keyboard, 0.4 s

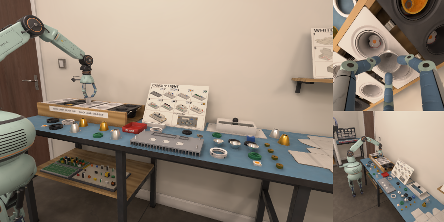R -574 190 1277, 0 100 0, 5 0 100, 39, tips 0 -27 146, 25 14 146, -24 14 146. Base. Camera 1150, 1 22 98, 100 -3 0

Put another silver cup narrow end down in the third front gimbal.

> d1 r4 s38 q15 x15
